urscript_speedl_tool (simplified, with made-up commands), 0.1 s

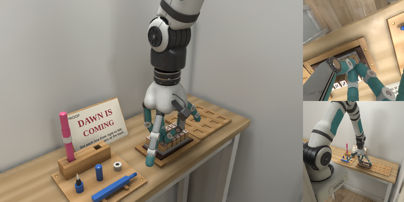R 36 350 496, 0 100 0, -81 0 59, 2, tips 0 -8 147, 112 -36 129, 7 8 148, -6 6 147, -109 -36 131. Base. Camera 420, 0 45 89, 100 -1 0

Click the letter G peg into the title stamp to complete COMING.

speedl(in_tool([-0.022, 0.025, 0.031, 0.00, 0.00, 0.44]), a=5)
rq_move(255)
set_thumb([0.000, 0.000, 0.000])
set_index([0.000, 0.000, 0.000])
set_middle([0.000, 0.000, 0.000])
set_ring([0.000, 0.000, 0.000])
set_little([0.000, 0.000, 0.000])
set_base([0.000, 0.000, 0.00])
